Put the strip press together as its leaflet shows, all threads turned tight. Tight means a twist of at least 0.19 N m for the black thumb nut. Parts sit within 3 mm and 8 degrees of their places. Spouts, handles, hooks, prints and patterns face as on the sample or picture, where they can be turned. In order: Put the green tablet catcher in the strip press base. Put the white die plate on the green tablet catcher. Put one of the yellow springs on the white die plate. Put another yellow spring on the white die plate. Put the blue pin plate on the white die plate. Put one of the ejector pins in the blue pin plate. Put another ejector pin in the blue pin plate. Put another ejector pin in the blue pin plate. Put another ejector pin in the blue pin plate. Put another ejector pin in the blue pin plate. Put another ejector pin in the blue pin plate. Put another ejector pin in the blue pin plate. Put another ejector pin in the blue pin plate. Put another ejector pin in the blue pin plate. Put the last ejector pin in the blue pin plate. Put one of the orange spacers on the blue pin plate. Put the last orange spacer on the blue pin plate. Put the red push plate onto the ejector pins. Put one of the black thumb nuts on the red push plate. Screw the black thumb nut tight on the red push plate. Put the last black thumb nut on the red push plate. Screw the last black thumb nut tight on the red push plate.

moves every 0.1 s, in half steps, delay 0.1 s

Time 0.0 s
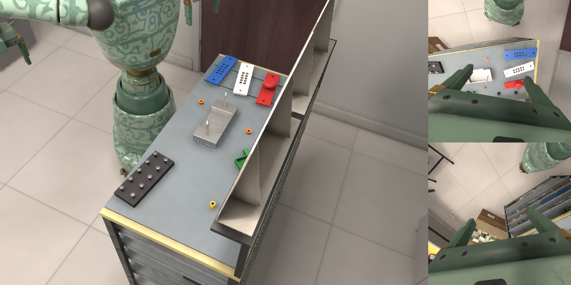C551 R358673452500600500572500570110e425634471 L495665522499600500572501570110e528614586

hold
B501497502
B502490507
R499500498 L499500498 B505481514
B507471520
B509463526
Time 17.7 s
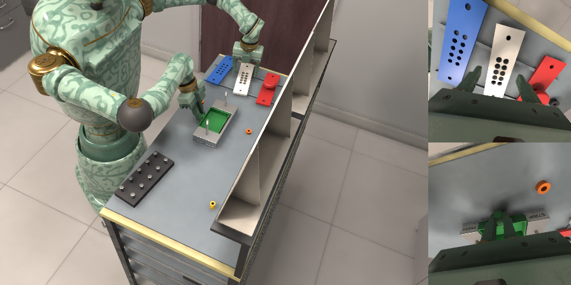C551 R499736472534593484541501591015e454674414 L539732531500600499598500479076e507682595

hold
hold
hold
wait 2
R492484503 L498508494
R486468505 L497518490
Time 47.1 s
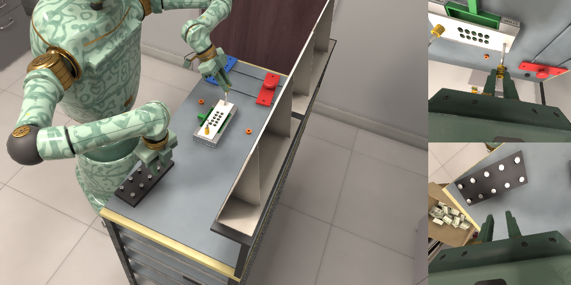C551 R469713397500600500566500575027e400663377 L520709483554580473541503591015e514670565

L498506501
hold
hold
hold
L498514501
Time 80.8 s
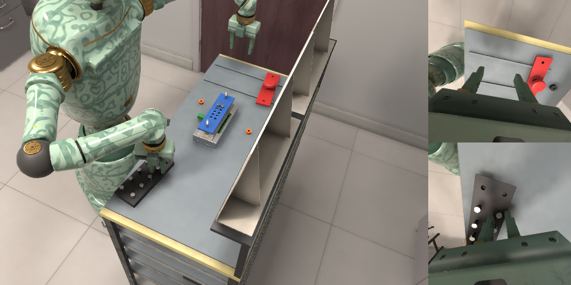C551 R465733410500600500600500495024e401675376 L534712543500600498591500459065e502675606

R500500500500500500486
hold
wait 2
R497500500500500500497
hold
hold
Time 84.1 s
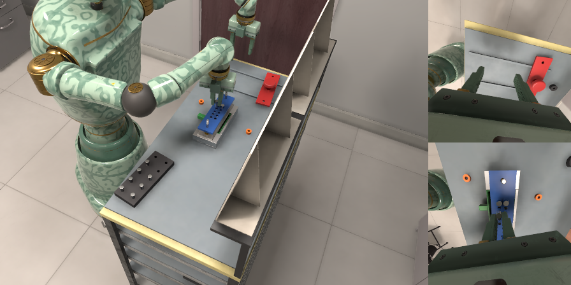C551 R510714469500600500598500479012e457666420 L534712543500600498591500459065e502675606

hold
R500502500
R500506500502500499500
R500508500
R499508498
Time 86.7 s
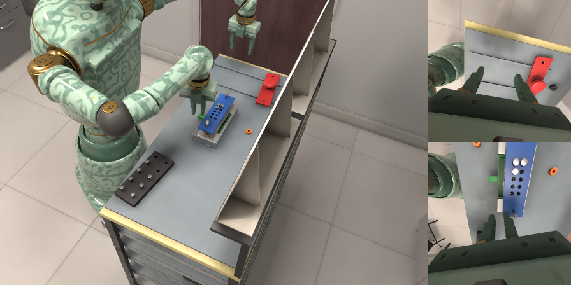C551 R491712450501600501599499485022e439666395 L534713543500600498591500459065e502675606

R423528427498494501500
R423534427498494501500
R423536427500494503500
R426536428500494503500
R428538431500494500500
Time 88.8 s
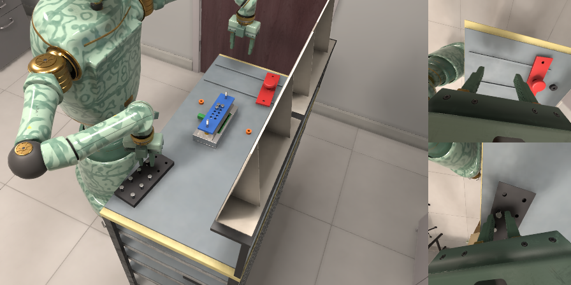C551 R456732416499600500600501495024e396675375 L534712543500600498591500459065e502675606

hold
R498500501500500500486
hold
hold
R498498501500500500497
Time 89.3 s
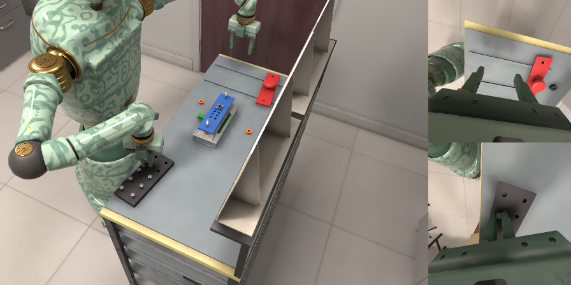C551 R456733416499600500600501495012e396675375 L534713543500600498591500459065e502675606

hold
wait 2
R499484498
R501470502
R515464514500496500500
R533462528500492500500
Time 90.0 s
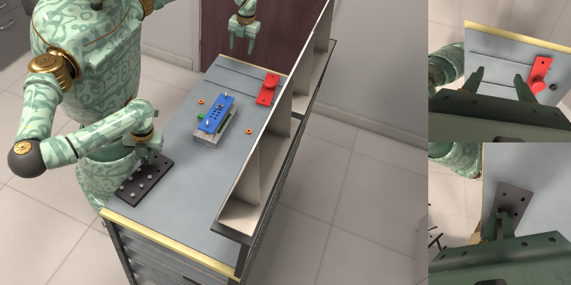C551 R457728417500600500600500496012e398673376 L534712543500600498591499459065e502675606

R552458544500490500500
R563454556500488500500
R569452561500486500500
R570454563502486499500
R573460563502486499500
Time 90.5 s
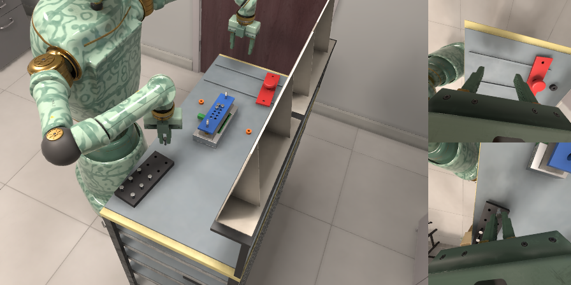C551 R474716432499600500600501507012e421667383 L534713543500600498591500459065e502675606

R574464565499486498500
R575468566499486498500
R576472568502486499500
R578478567502486499500
R578486567500486497500
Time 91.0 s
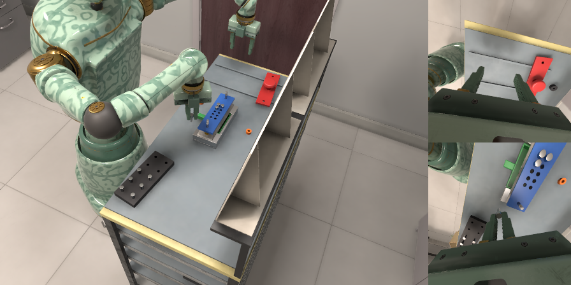C551 R495708450499600500598501520012e443660401 L534712543500600498591500459065e502675606

R578498567500486497500
R576510564500486497500
R563524553500488497500e545516569
R548532539499490498500e535528556
R530528525e521522536
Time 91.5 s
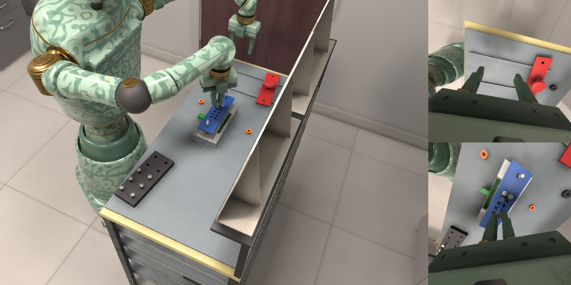C551 R513711466499600500595501532012e456661421 L534713543500600498591500459065e502675606

R518522514500496497500
R508510504
hold
hold
hold
hold
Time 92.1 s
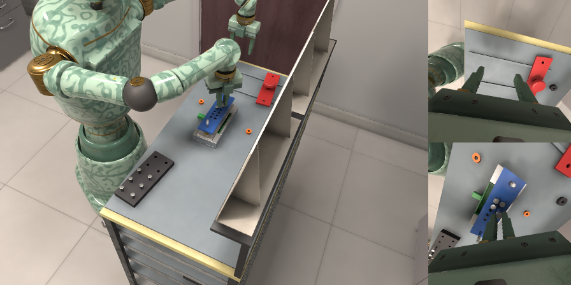C551 R515714468500600500594500533012e458663423 L534713543500600498591500459065e502675606

R498502501
R500506500
R500510500
R500510500
R498508501
R498508501
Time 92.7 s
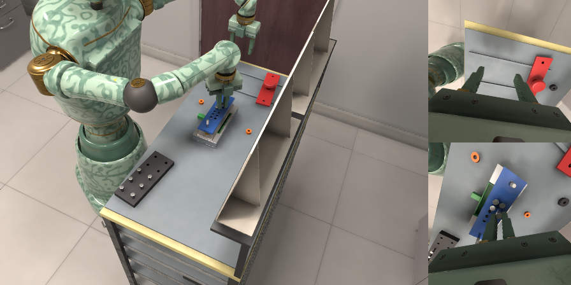C551 R515716468500600500594500533012e458665423 L534713543500600498591500459065e502675606

R497510500
R499510498
R500510500501500502500
R498510501
R498510501
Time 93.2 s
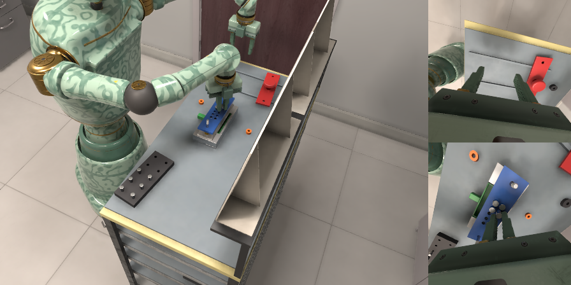C551 R515719468499600500594500533012e458667423 L534712543500600498591500459065e502675606

R499510498
R500508500499500498507
hold
hold
hold
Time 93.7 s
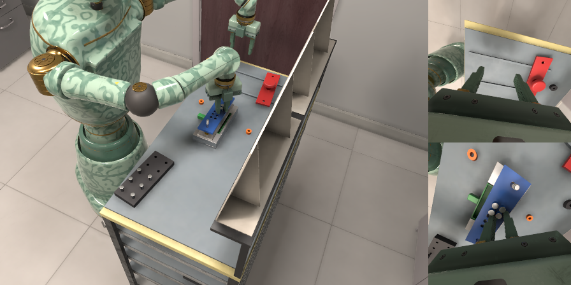C551 R515721468500600500594500533019e458668423 L534712543500600498591500459065e502674606

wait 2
R496484498
R491466491500502500500
R474452472500506500500
R458448452501510502505
R442458433501512502500
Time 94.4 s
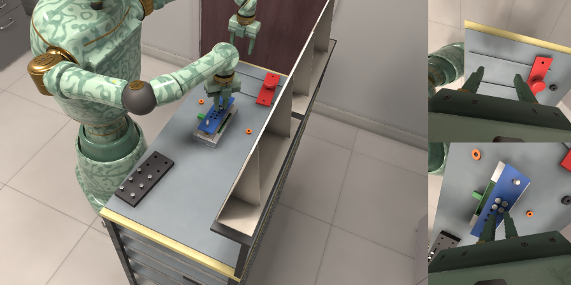C551 R512714464500600500595500531020e454662416 L534713543500600498591500459065e502675606

R432474423500514500500
R429490418500514500500e435504414
R427502417501514502500
R427510417500514503500
R429516418500512503500
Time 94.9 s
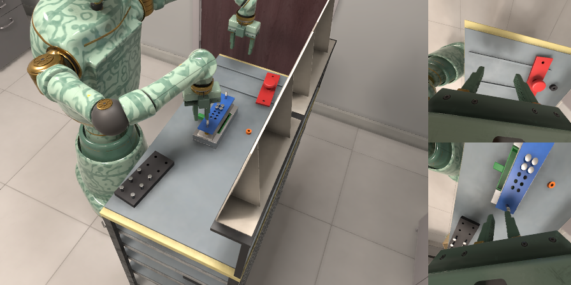C551 R494710443501600501598499518024e436662394 L534713543500600498591500459065e502675606

R427522420500512503500
R428526421500514503500
R430530420498514501500
R431534422498514501500
R432538423498512501500
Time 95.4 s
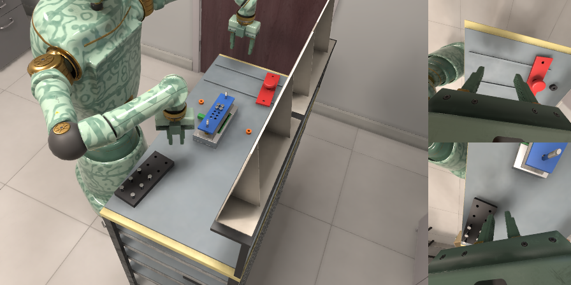C551 R476717421500600500600500506024e413667380 L534713543500600498591500459065e502675606

R436538425501512502500
R444536437501512502500
R454532450498510501500
R469524468498506501500
R482514478
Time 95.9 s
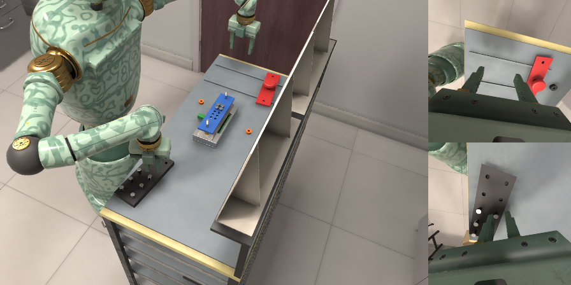C551 R461726404500600500600500496024e394672375 L534712543500600498591500459065e502675606

R490506490500502500500
hold
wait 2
R500500500
R500500500
R502500499
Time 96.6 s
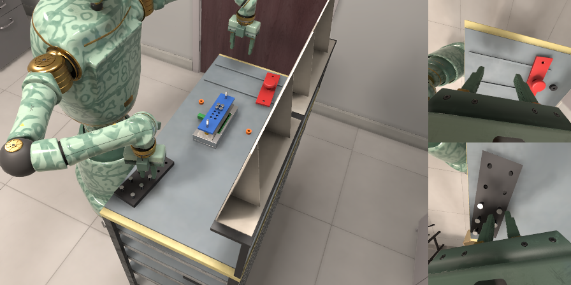C551 R460728402500600500600500495024e392672375 L534712543500600498591500459065e502675606

hold
hold
hold
R498508501
R498518501
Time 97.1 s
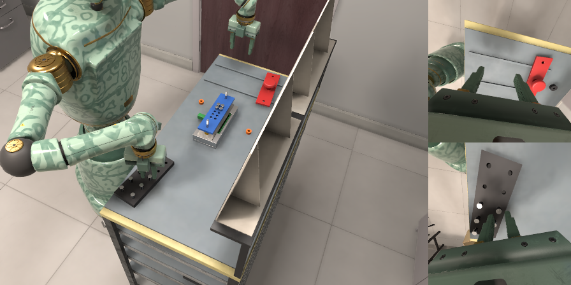C551 R460729402500600500600500495024e392673375 L534712543500600498591500459065e502675606

R498520501
R500516500
R500512500
R500508500
hold
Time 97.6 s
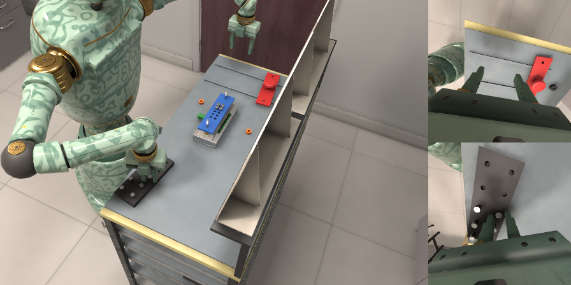C551 R460733402499600500600501495024e393674375 L534712543500600498591500459065e502675606

R498500501
R498500501500500500486
hold
hold
hold
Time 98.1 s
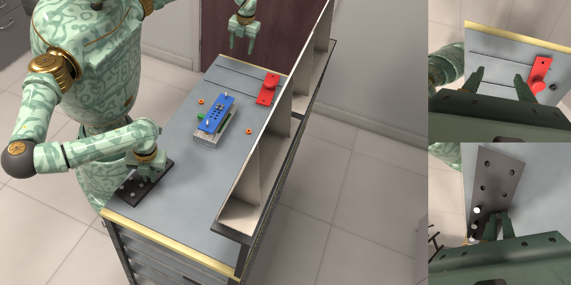C551 R460733402499600500600501495012e393674375 L534712543500600498591500459065e502675606

hold
R500498500500500500497
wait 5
R498498501
hold
hold
hold
R497484500
R498470504
R499470523
R501476546500502500500
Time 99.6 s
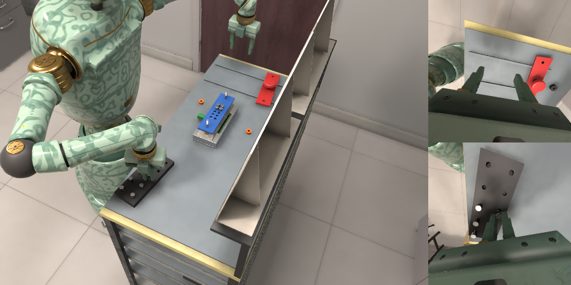C551 R460729403500600500600500495012e393673375 L534712543500600498591500459065e502675606

R512474571500504500500
R526468587500506500500
R540466592500506500500
R547466592500506500500
R553468590500506500500
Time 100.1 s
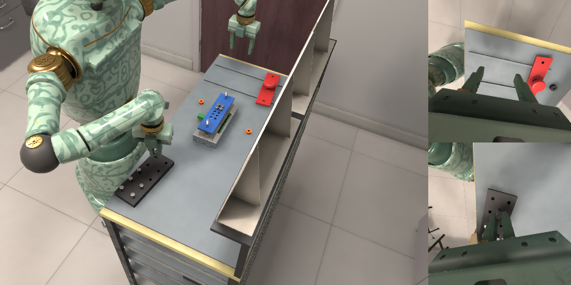C551 R466721424500600500600500490012e412670379 L534713543500600498591500459065e502675606

R558468587502506499500
R563470583502506499500
R566472581502506499500
R572476579500506500500
R574482575500506500500
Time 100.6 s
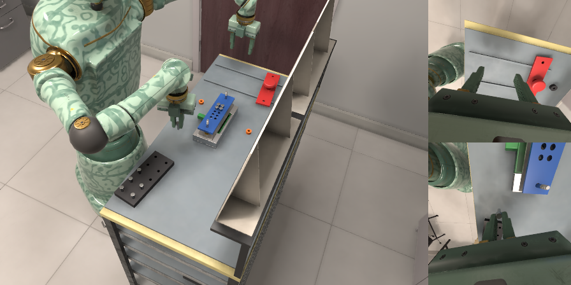C551 R483713447499600500599501484012e438665395 L534712543500600498591500459065e502675606

R578490570502506499500
R581496565500506497500
R575504549500504497500e552508568
R565512535500504497500
R546514519
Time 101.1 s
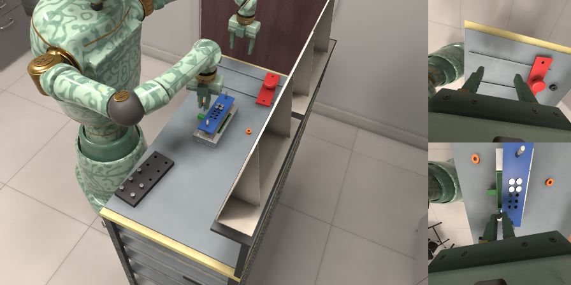C551 R503712464499600500598501479012e454664414 L534713543500600498591500459065e502675606

R530512508
hold
R504502499
hold
hold
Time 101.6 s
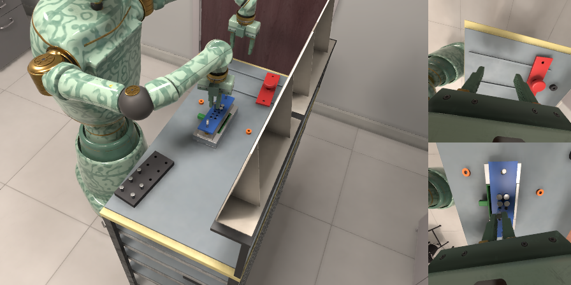C551 R509714466500600500598500479012e455665417 L534712543500600498591500459065e502675606

hold
R500502500
R500506500
R498508501
R498508501
R498508501
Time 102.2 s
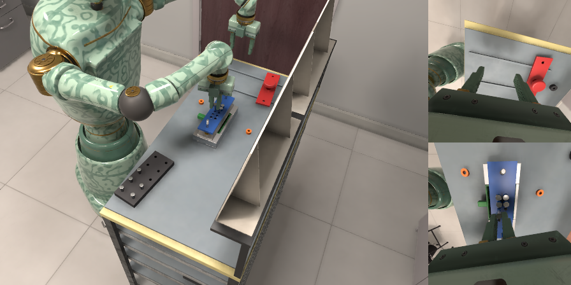C551 R509716466500600500598500479012e456666417 L534713543500600498591500459065e502675606

R500510500
R500510500
R500510500
R498510501
R497510500
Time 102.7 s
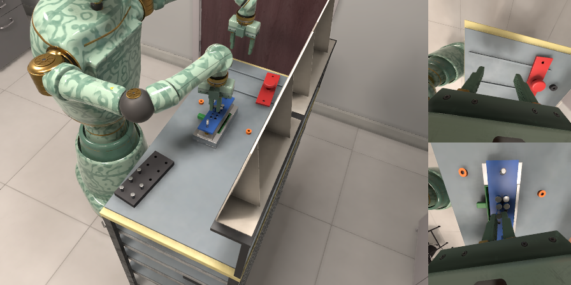C551 R509719466500600500598500479012e456668417 L534712543500600498591500459065e502675606

R497510500
R498512501500502500507
R500508500
R500502500
hold
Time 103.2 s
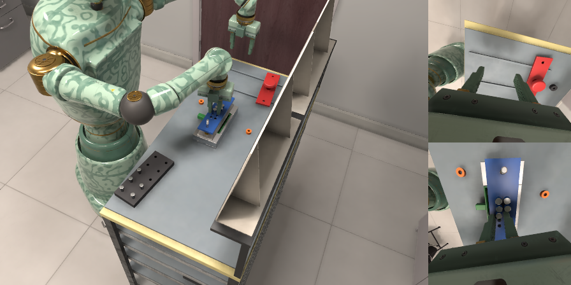C551 R509721466500600500598500478019e456670417 L534713543500600498591500459065e502675606

hold
R496484498
R491466494500498500500
R475452476500496500500
R455450458500496500505
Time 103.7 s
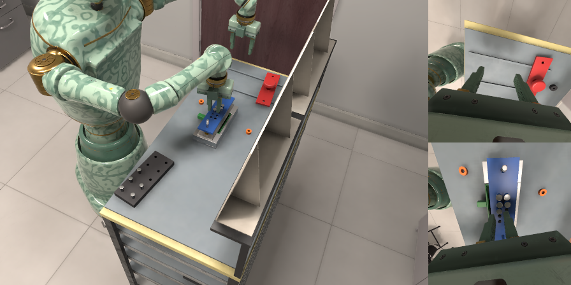C551 R507715464500600500598500479019e454666414 L534713543500600498591500459065e502675606

R441458442500496500500
R431472432501494502500
R424490429501494502500e432500423
R422500426500494500500e427510427
R423510427498494501500
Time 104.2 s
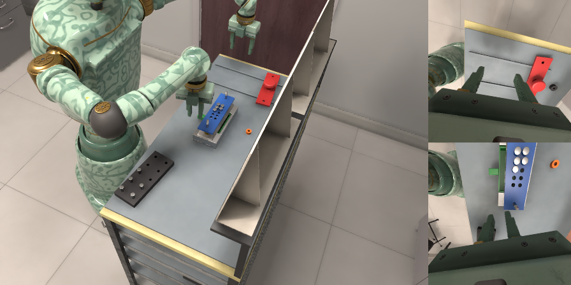C551 R489710446501600501599499484024e437663395 L534713543500600498591500459065e502675606

R424516426500494503500
R424522426500494503500
R424526429
R424532429498496501500
R427534430500494500500
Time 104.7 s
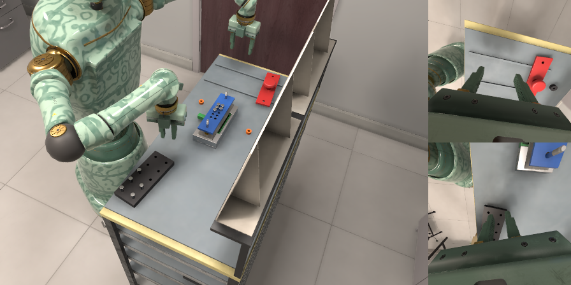C551 R469716426500600500599500489024e413667380 L534713543500600498591500459065e502675606

R429536433501494502500
R433538435500494503500
R443536445
R455532458498496501500
R467524472
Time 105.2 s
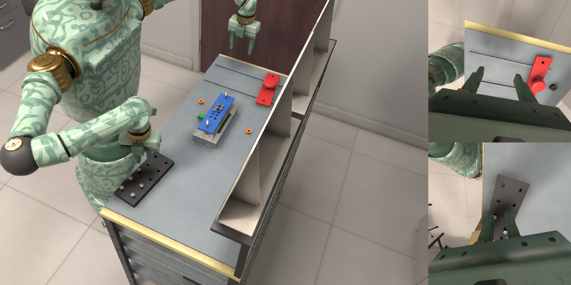C551 R453726410500600500600500494024e390672375 L534712543500600498591500459065e502675606

R480514482
R491506491
hold
hold
hold
R500508500
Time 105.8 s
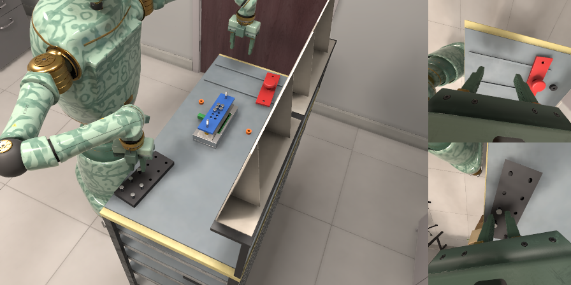C551 R451728408499600500600501495024e386673375 L534712543500600498591500459065e502674606

R499516498
R497520500
R498518501
R500512500
R500508500
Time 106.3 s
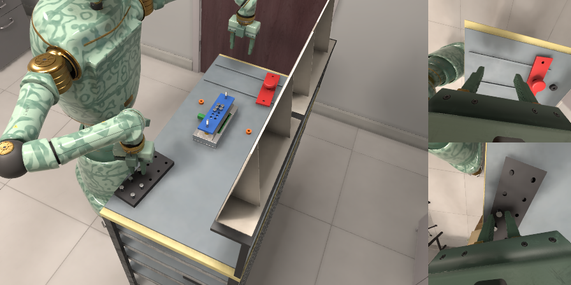C551 R451732408499600500600501494024e386674375 L534712543500600498591500459065e502674606

hold
hold
R498498501500500500486
hold
hold
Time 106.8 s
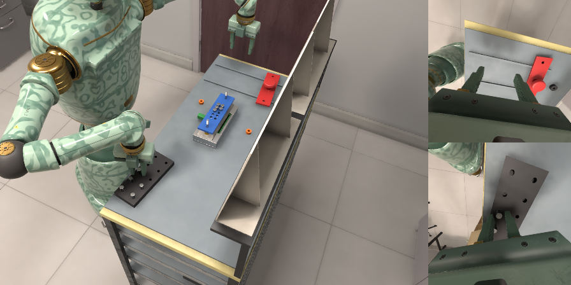C551 R451733408499600500600501495012e386675375 L534712543500600498591500459065e502674606

R500500500500500500497
hold
hold
R500484500
R501470502
R512462513499496498500
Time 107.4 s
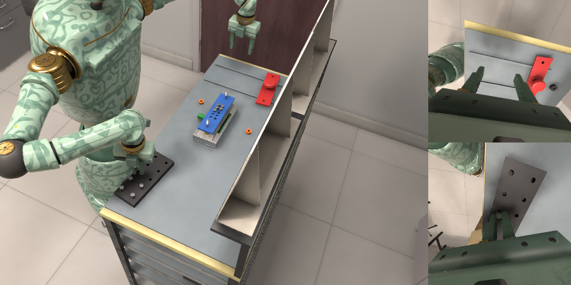C551 R451730408499600500600501495012e386674375 L534712543500600498591500459065e502675606

R530460528499494498500
R546454543500490500500
R560448553500488500500
R565446559500488500500
R567446562500488500500
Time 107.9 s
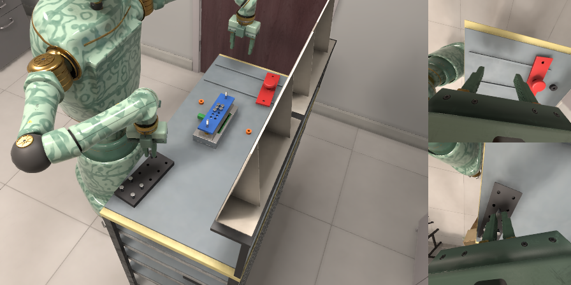C551 R464717420500600499600500504012e405668377 L534712543500600498591500459065e502674606

R570450563502488499500
R570454563502488499500
R570458563500488500500
R572462566500488500500
R574470568502488499500
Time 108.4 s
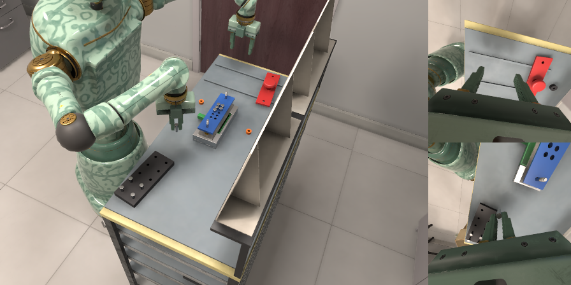C551 R483705437499600500599501515012e430659390 L534712543500600498591500459065e502674606

R575476566500488497500
R575486566500488497500
R576500568499488498500
R574518565499488498500
R571534560502488499500
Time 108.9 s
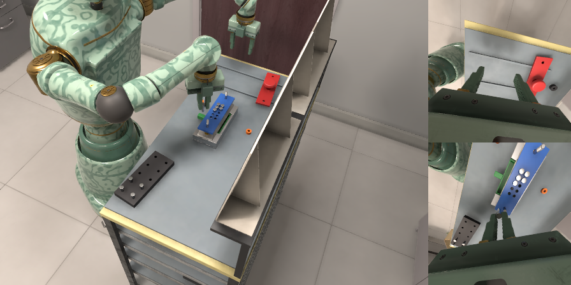C551 R504703456499600499597501526012e449656410 L534713543500600498591500459065e502674606

R556546546502488499500
R539548533500490497500
R524538520
R511526509500498497500
R504514502
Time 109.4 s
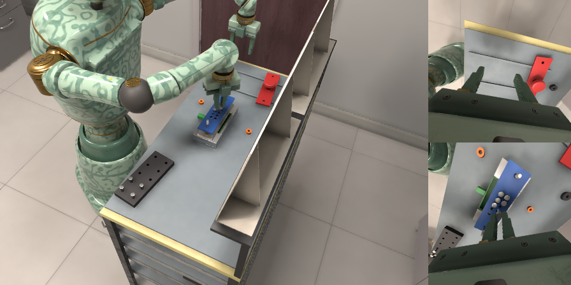C551 R513714465499600500595501533012e456662420 L534712543500600498591500459065e502674606

R500504500
hold
hold
hold
R499502498
R499506498501500502500
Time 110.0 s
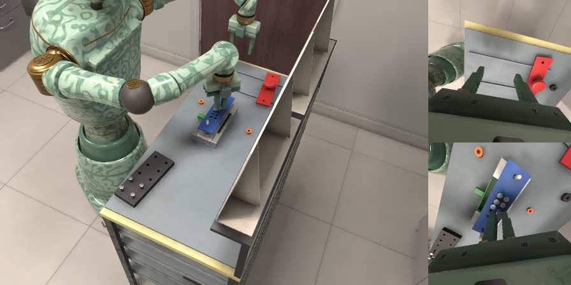C551 R513714465500600500594500533012e456662420 L534713543500600498591500459065e502674606

R498508501
R498508501
R498510501
R497510500
R498510501
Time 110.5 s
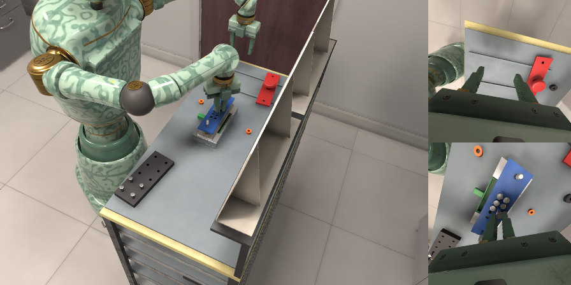C551 R513717465499600501594501533012e456664420 L534713543500600498591500459065e502674606

R498510501
R498510501
R497510500
R499510498
R498510501500500500507
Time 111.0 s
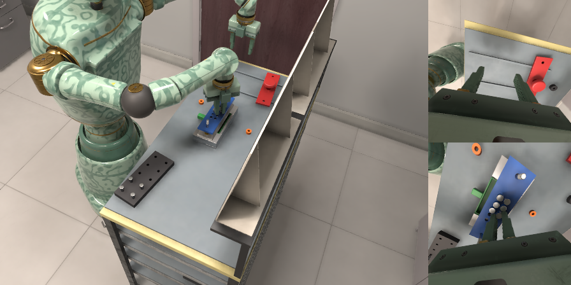C551 R513720464499600501594501533012e456666419 L534713543500600498591500459065e502674606

R498508501
hold
hold
R500496500
R499484498
R493468493e494486492
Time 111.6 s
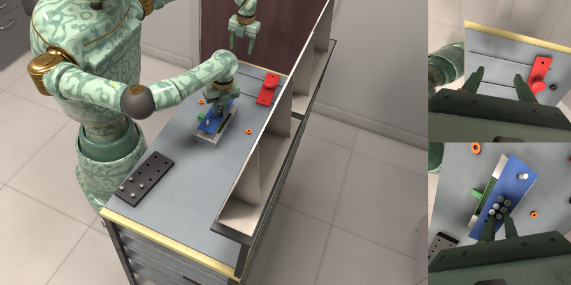C551 R513721465499600501594501533019e456666419 L534713543500600498591500459065e502675606

R477454475500504500500e482478471
R463448455500508500500e466472450
R448452439500512500500e457476437
R437464427498512501505
R431476422498512501500
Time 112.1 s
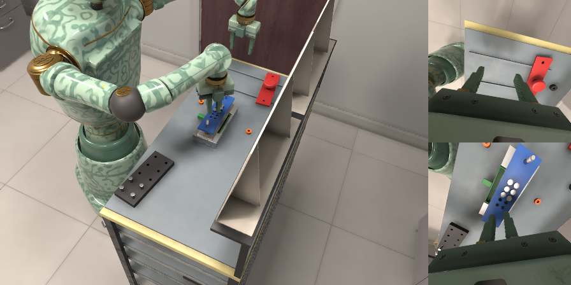C551 R505709454500600500596500527019e447660405 L534713543500600498591500459065e502675606

R430486420501512502500
R429496418501512502500
R430504420498512501500
R430510420498512501500
R430516420500512503500
